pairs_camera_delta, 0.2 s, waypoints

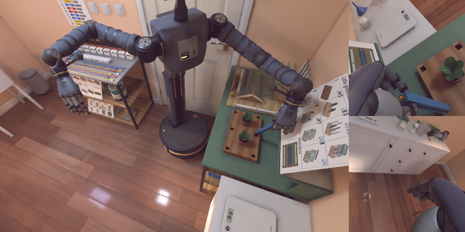R -447 -68 802, 8 61 79, 46 68 -57, 96, tips 15 -12 123, 21 106 124, 4 106 125, -13 107 122, -28 104 102. L 491 45 820, 8 41 91, 34 -87 37, 4, tips 16 -35 124, 16 -62 125, 7 -45 63, -10 -43 56, -22 -42 51. Base. Camera 913, -8 -61 -79

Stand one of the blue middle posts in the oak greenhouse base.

R: position x=+0 y=+0 z=+0 thumb thumb_x=+0 thumb_y=+0 thumb_z=+0 index index_x=+0 index_y=+0 index_z=+0 ring ring_x=+0 ring_y=+0 ring_z=+0 | L: position x=+2 y=+8 z=+11 rotation rx=-0.4 ry=+0.1 rz=-0.1 grip=-4 thumb thumb_x=+2 thumb_y=-16 thumb_z=-5 index index_x=+3 index_y=+17 index_z=-6 ring ring_x=+0 ring_y=+1 ring_z=+0 little little_x=+0 little_y=+0 little_z=+0 | base forward=+0 left=+0 turn_left=+0.0
